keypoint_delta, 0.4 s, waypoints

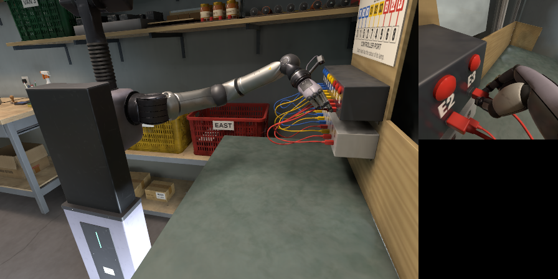R 356 225 721, 60 78 -20, -26 -5 -96, 1, tips 14 31 103, 13 51 105, 6 38 53, -8 37 47. Base. Camera 521, -3 39 92, 100 7 0

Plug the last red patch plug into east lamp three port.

R514502498499500496501500504t505533480i508465478m500500500r500500500 B500500500
